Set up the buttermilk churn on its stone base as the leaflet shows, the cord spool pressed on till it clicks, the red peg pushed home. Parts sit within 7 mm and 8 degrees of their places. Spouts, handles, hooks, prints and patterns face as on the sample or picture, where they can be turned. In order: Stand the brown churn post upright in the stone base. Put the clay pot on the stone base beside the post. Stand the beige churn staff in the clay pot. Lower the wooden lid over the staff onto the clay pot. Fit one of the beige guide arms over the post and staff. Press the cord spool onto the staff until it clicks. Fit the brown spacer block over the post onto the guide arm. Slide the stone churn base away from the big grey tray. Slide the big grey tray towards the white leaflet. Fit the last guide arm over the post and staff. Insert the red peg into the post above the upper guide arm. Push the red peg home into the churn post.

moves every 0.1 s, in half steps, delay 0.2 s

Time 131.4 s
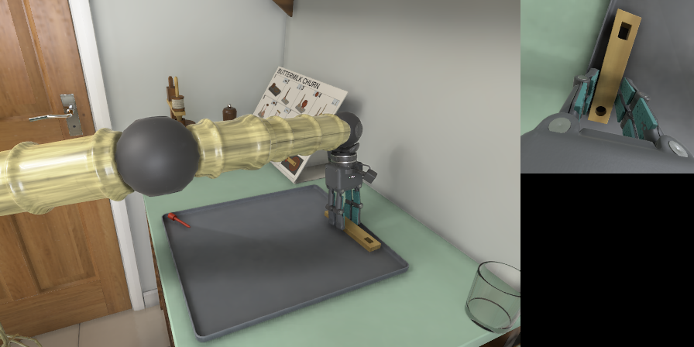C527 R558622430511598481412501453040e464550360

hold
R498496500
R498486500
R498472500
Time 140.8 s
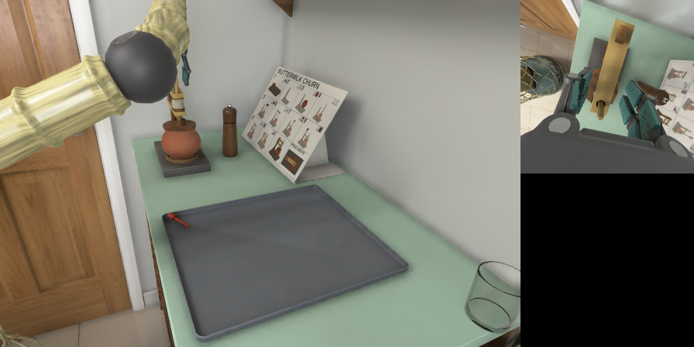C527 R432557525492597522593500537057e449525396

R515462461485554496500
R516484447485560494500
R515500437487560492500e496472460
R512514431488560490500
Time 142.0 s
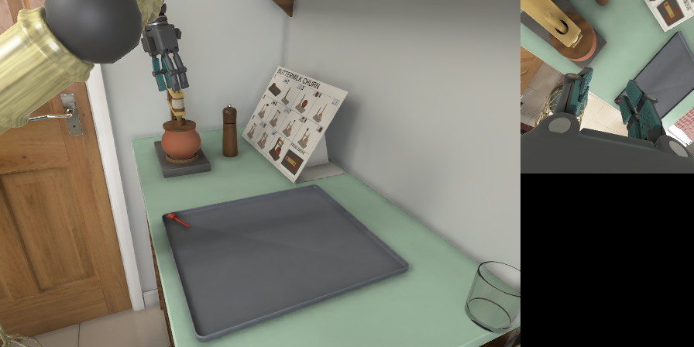C527 R439554488521598496568482429057e445506371

R504564417503554479500
R504566419503554479500
R504568421505552479500e504508461
R505570424505550477500e507512465
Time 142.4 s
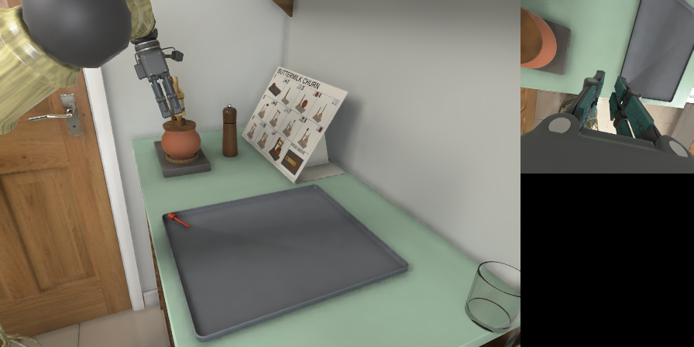C527 R441567470532594486529477407020e445506360

R505572426507548477500e507514469
R506574430507546477500e508514475
R508578432507544477500e509518478
R509582436509540476500e510522484
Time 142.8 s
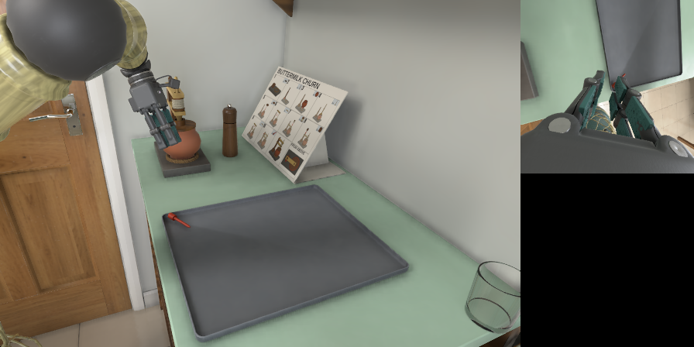C527 R442583453540589477489480403020e446508351

R508582442509538476500e513524492
R507574450509534478500e514524500
R508568460507528481500e513524504
R506552473506520485500
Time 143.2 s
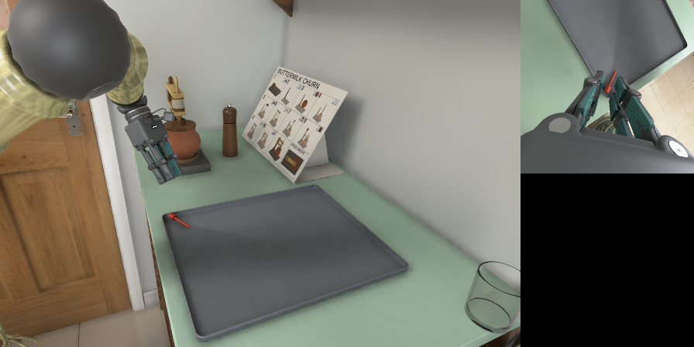C527 R444600439547583470458491410020e449513348

R504536483503512492500
R501518494501506496500
R500506498
hold
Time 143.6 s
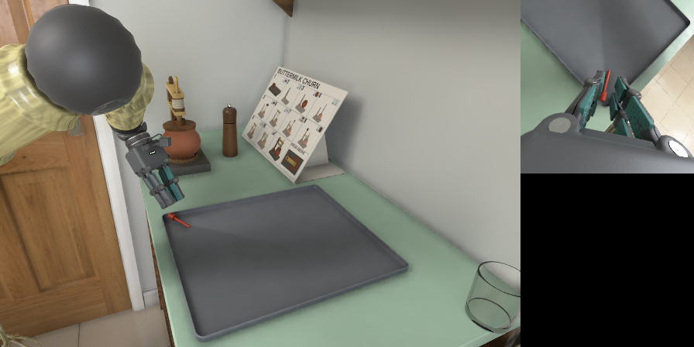C527 R446612432551579466443500418020e451517348

hold
hold
hold
R504510499
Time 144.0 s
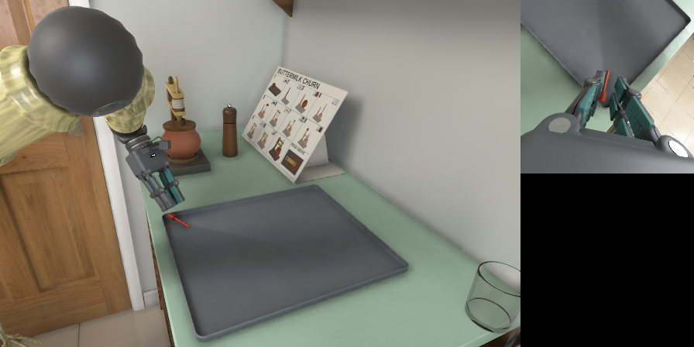C527 R446613432551579465443501418020e451517349

R510520497
R513526494
R511528492
R505524495
R504516497
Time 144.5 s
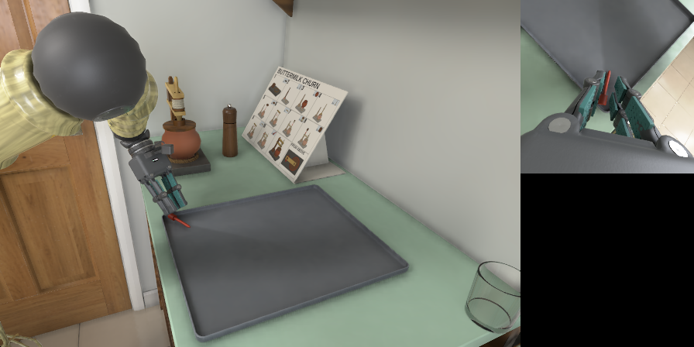C527 R448617431551579465442501418020e452519348

R502508498
hold
hold
R500500500500500500480
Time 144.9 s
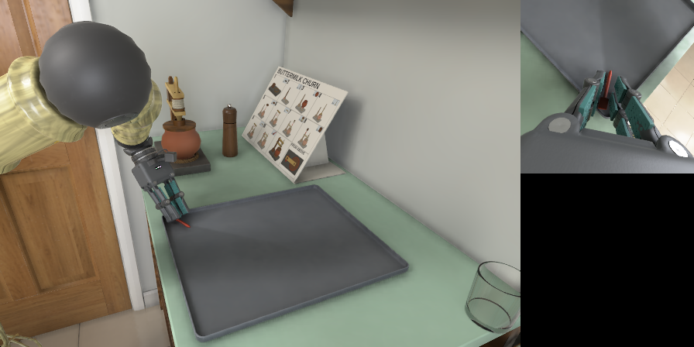C527 R449621430551579465443501418020e453521349

hold
hold
hold
R498496502
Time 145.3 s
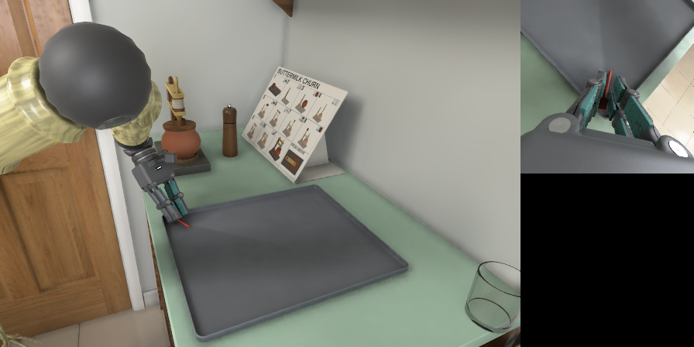C527 R449621430551579465443501418014e453521348

R498486502
R498474500
R498464498
R500460500
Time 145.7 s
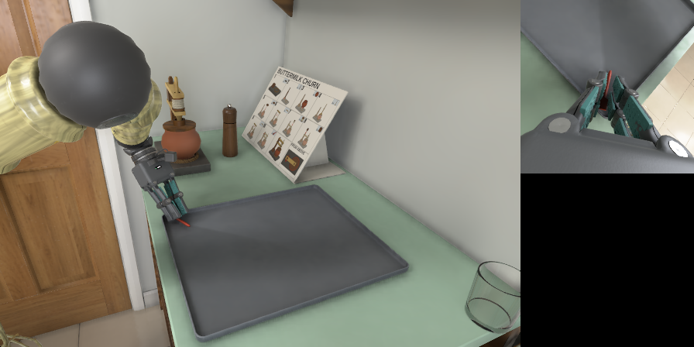C527 R449620430551579465443501418013e453520348

R500466502e496492488
R500476502
R500490500
hold
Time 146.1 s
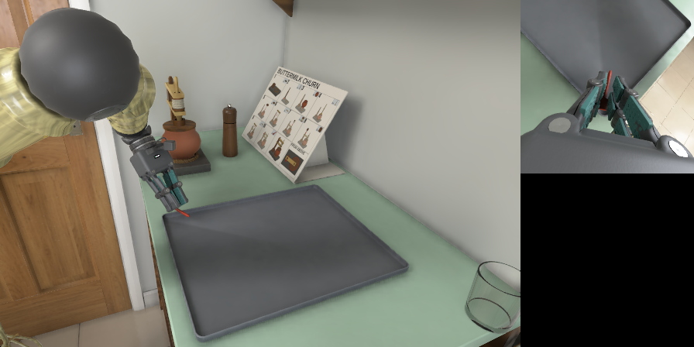C527 R449612430551579466443501418013e451517345

R498500500
hold
hold
R499484510500498500500
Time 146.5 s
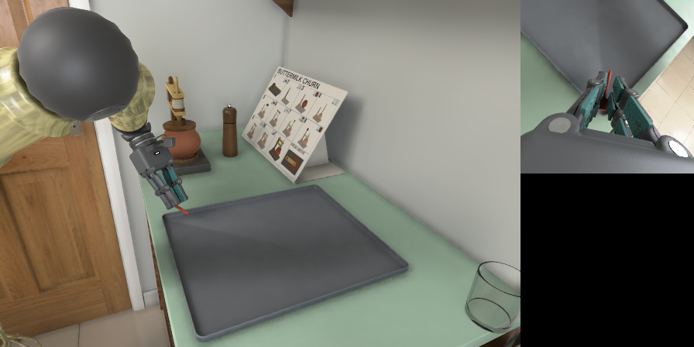C527 R449611430551579465443501418013e451517345

R502468526500494502500
R497448545500488502500
R491434560502482502500
R482428571502480502500
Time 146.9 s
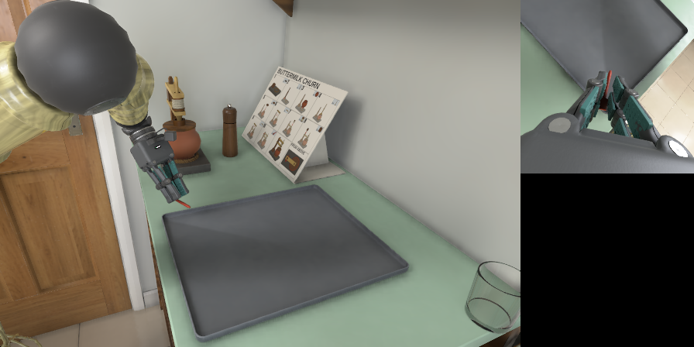C527 R449607434551579467445500416013e450515346

R475430576502478502500
R470434581502476500500e480468545
R466438582502476500500e481470547
R462442582502476500500e479470552
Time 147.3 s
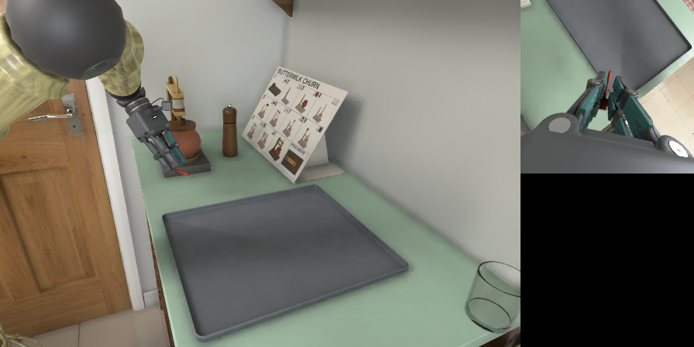C527 R445591449555580476459501409013e446507352

R458444583502476500500
R456448583502476500500
R454450586502476500500
R454454586502476498500
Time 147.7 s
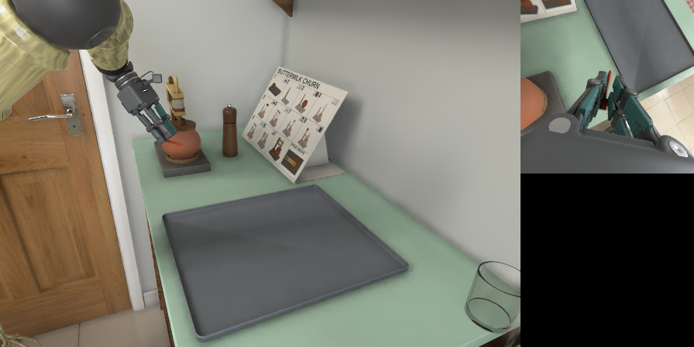C527 R436579467558580487475502403013e441501364

R454456588502476498500e473480563
R452460588502476498500e477486562
R453462590501476496500e473486565
R455464590501476496500
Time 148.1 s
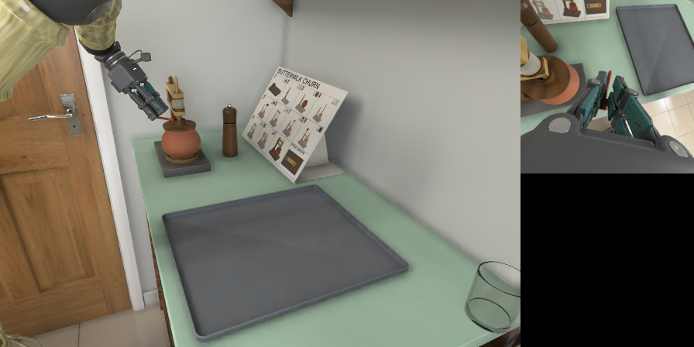C527 R428570483560580496490502400013e435495377

R453466592501476496500
R455470594501476496500
R458476597501474494500
R462480599501474494500
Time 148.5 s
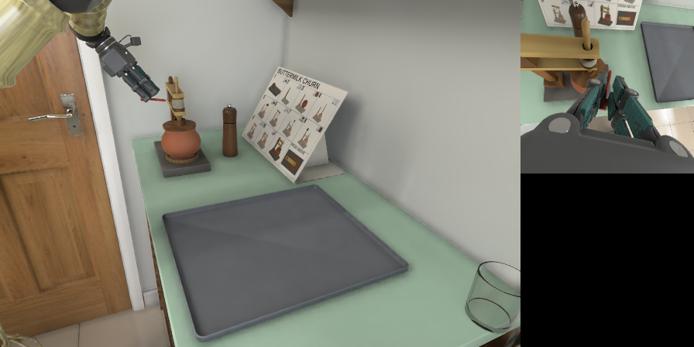C527 R416561505562578508510502401013e428492391

R466486600501476494500
R475492591501478494500e479512562
R483498579501482494500e484516553
R495504559501486496500
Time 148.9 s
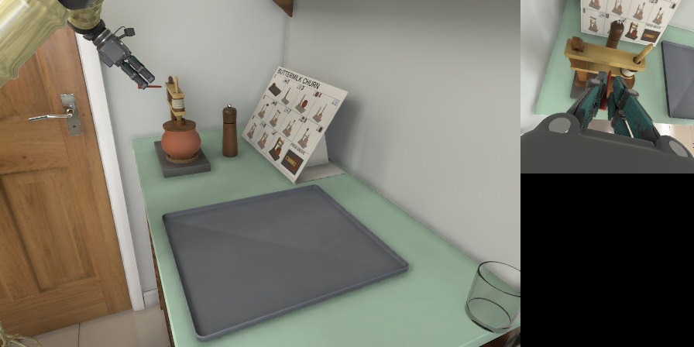C527 R408557526563575519528501404013e421491406

R500506542501490496500
R504504524502494498500
R502502512
R501500506502498500500
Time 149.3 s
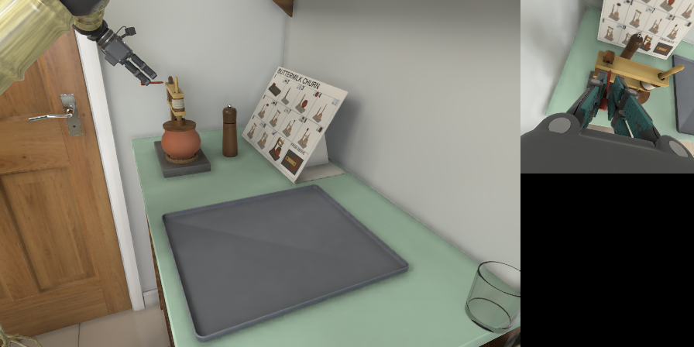C527 R406558538563573525536500407013e418494415

hold
hold
hold
hold
R507502503
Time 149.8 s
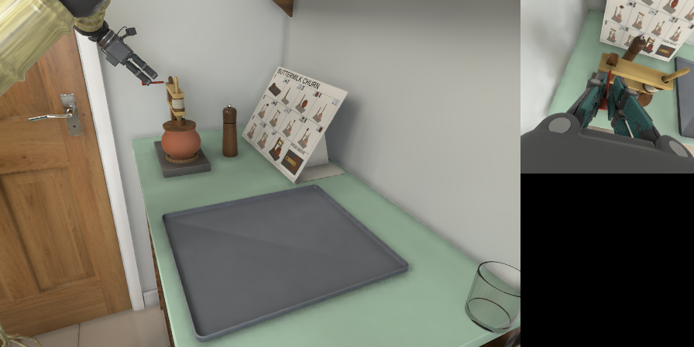C527 R406558539563573526538501407013e418494416

R515504508
R518504510
R515502508
R513500504500500498500
R513500504
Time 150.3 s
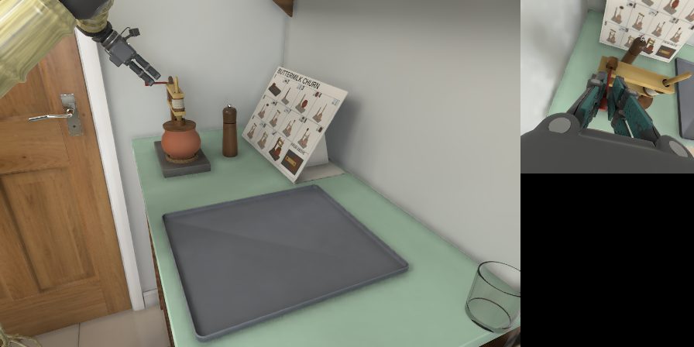C527 R409559541563573526538501407013e419495416

R513500506
R513500506
R511500504
R508500503
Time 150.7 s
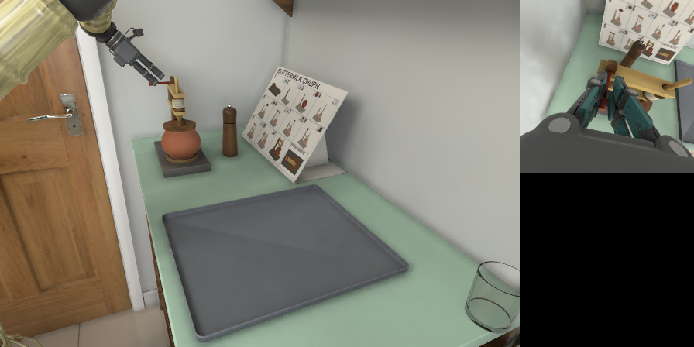C527 R412559542564573526538500407013e419496417

R507502503
hold
R504502501
hold
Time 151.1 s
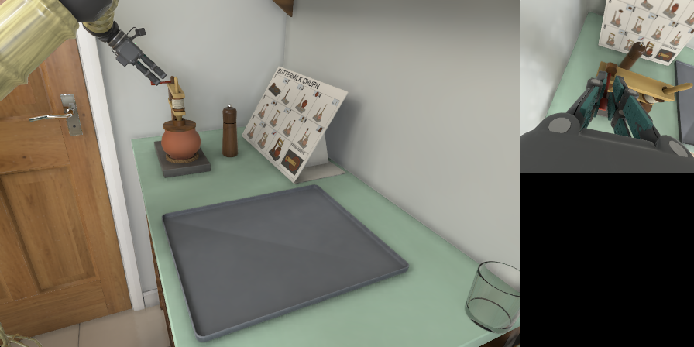C527 R413558542563573526538500407013e419496417

hold
R500502500
R496500499
R493500497
R493500497498500500540
R493500497498500500540
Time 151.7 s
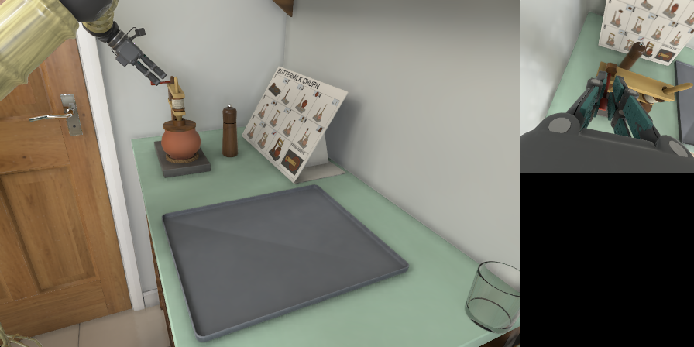C527 R413558542564573526538500407013e419496417

R496500499500500500540
R498500500500500500540
R500500500500500500540
R500500500500500500531
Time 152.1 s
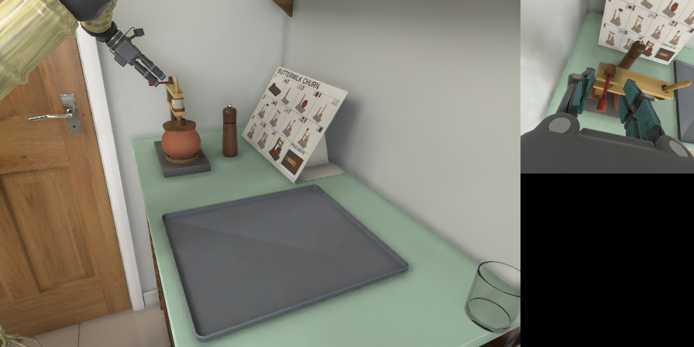C527 R412559542564573526538500407058e419496417

hold
hold
hold
R500500500494494501500
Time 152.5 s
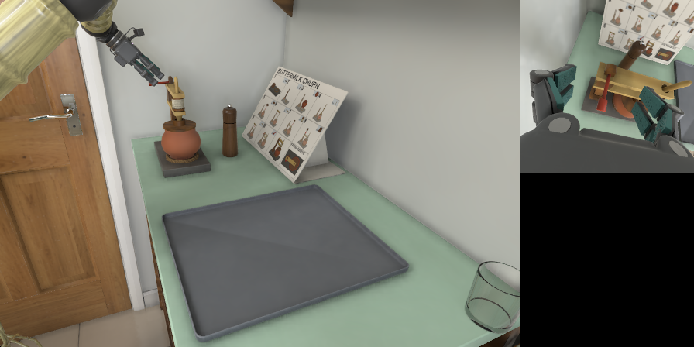C527 R412559542564573526538500407100e419496417

R500502502486486504500
R504504501477476507500
R507506503469468509500
R507508503465462511500
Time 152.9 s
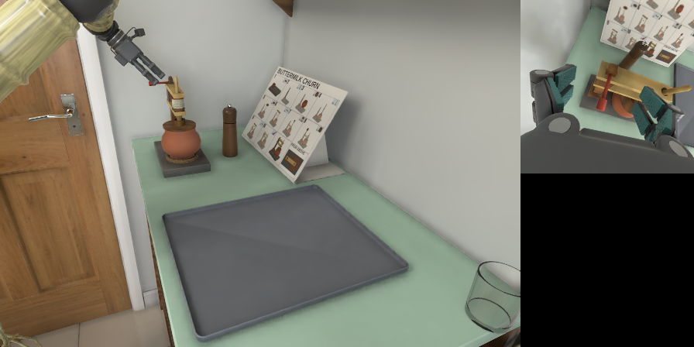C527 R412559542560576525544494411100e420497417

R505508503466458513500
R507506503466456513500
R506508501468454513500
R505508503470454515500
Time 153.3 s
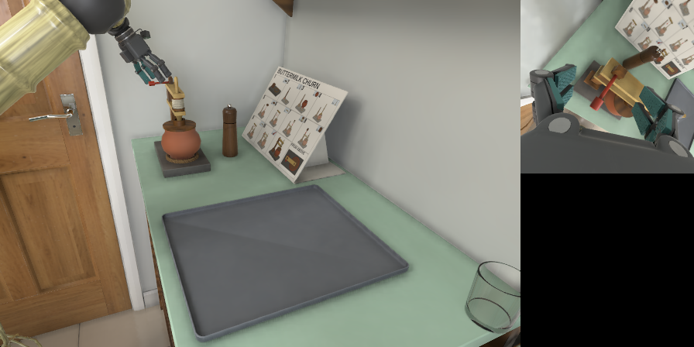C527 R414561543547586520569478431100e424501417

R505508503472454516500
R505506503476452516500
R504506501476450516500
R504504501478450517500
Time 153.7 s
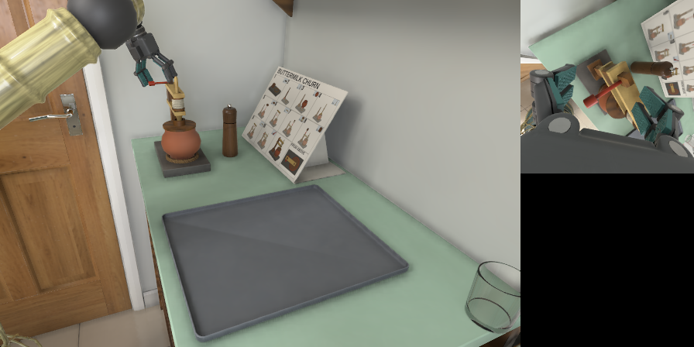C527 R415562543531594513590475464100e428508419

R502506502481450519500
R502504502483450519500
R502504500485452518500
R498502500488460518500
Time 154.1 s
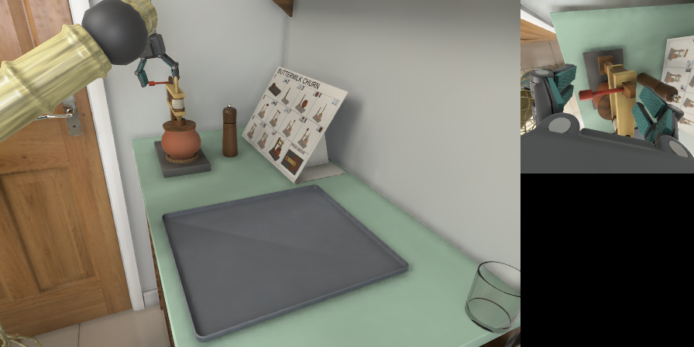C527 R416563543515599507599485504100e431515422

R498500500492468513500
R498500500495476509500
R498500500497484507500
hold
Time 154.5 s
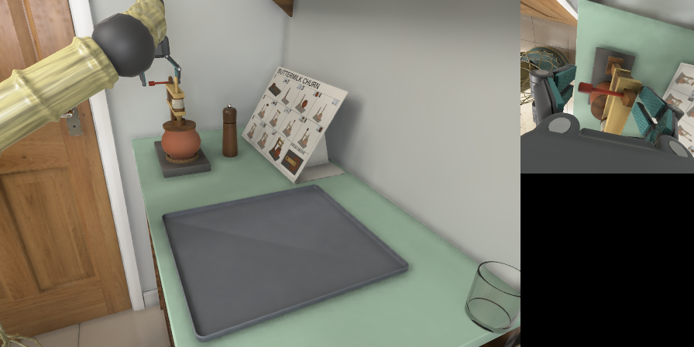C527 R416564543503600502595496530100e433521424

hold
R498498500500500500500
hold
hold
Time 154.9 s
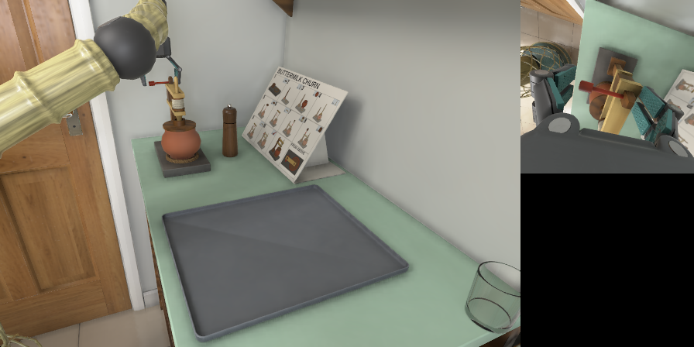C527 R416564543500600501593500537100e433523425

hold
R507496503500500500460
R515490506502500500460
R519486507502500500460
R519488505500500502460
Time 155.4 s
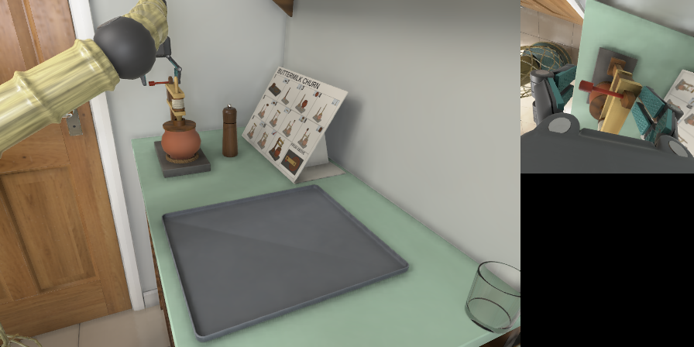C527 R416563544500600500593500537095e433523425

R513496504500500502460
R504498501500500500460
R500498500502500498460
hold
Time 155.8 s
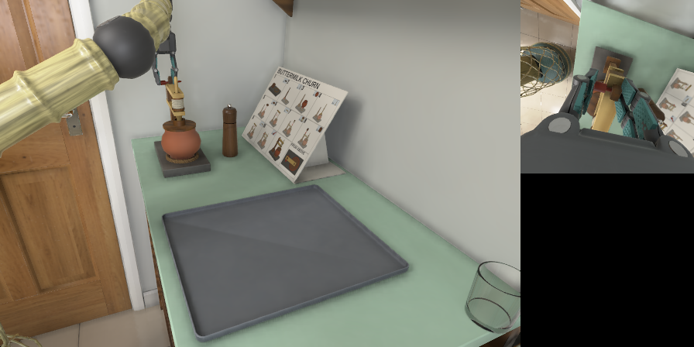C527 R420561545499600501593500537041e433523426

hold
hold
hold
hold
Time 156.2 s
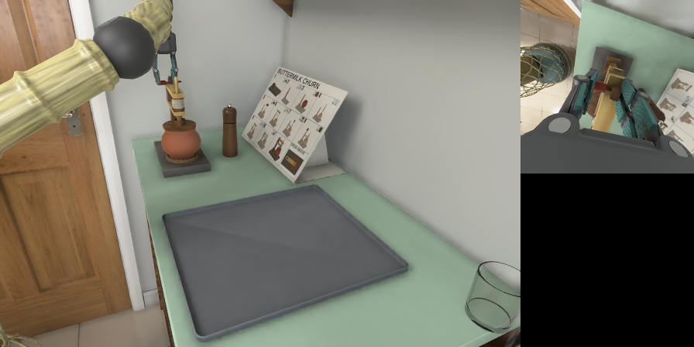C527 R420561545499600501593501537041e433523426

hold
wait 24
R500500502502500498519
hold
hold
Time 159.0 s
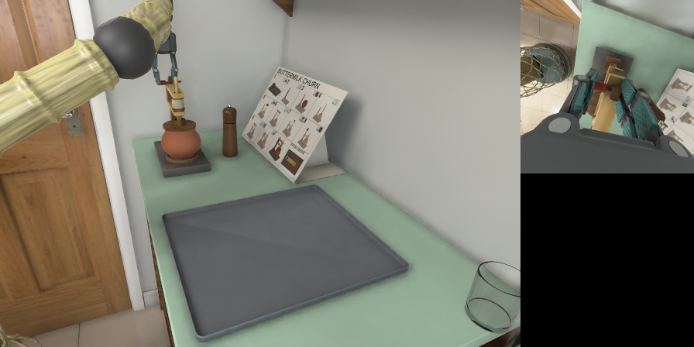C527 R420561545499600501593501537042e433523426

hold
R498494498
R500480498
R500462498498500500540
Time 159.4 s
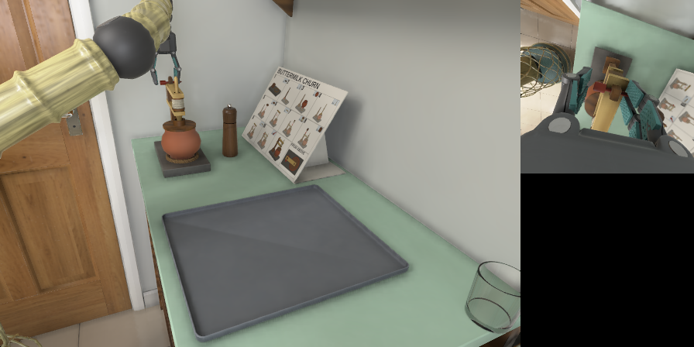C527 R420561545499600502593500537060e433523426

R498442498498500502540
R495430497500500502540
R491426483500500500525
R485432470e495474482
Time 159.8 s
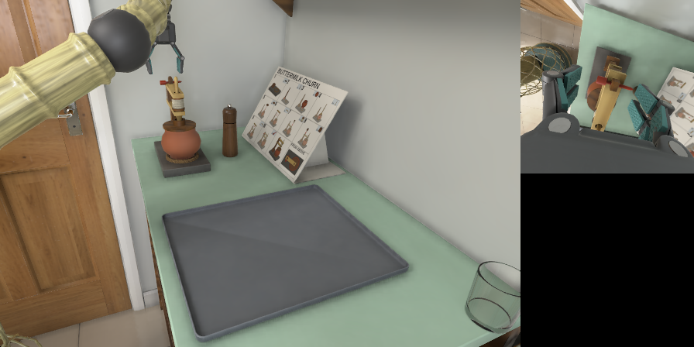C527 R420553545499600501593501537087e431520426

R479440455
R478452447
R478458449e501458453
R479466457e494454456
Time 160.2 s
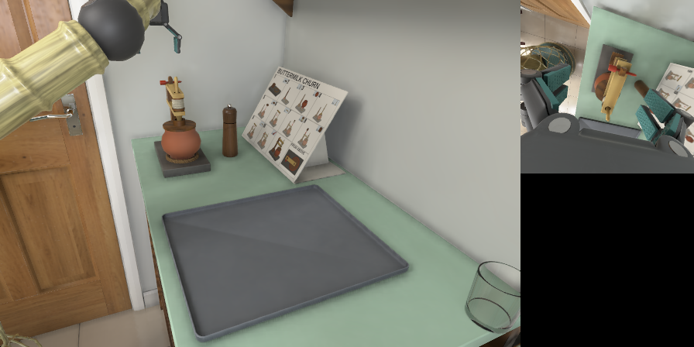C527 R416538537499600501593500537112e430514422

R483476470e494468471
R489486483
R499496494
hold
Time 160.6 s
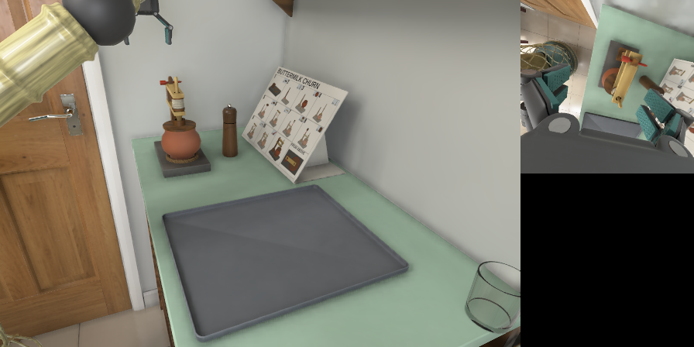C527 R412531529499600502593500538112e429506414

hold
hold
hold
hold
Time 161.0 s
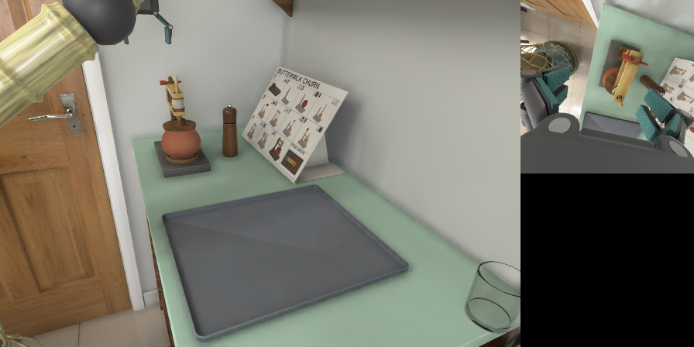C527 R413531528499600501593501537112e429505413

hold
hold
hold
hold
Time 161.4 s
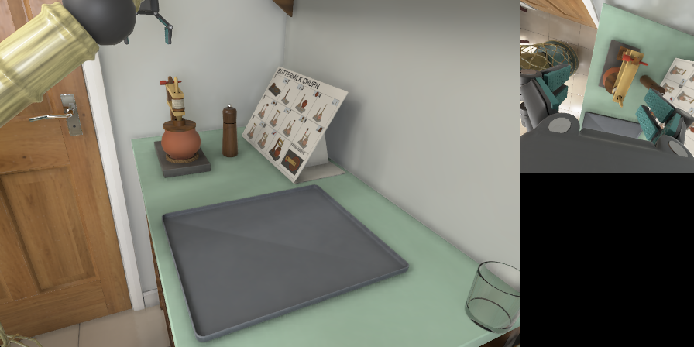C527 R413531528499600501593501537112e429505413

hold
hold
hold
hold
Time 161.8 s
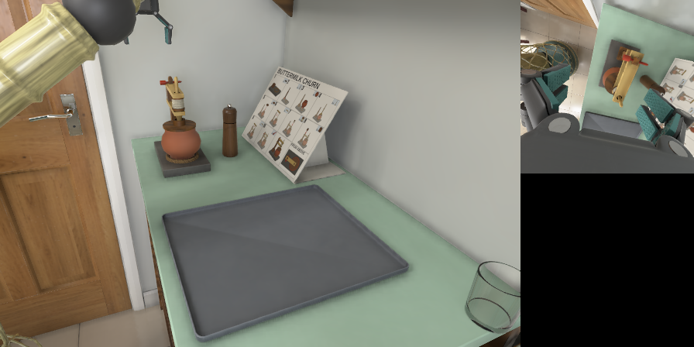C527 R413531528499600501593501537112e429505413

done
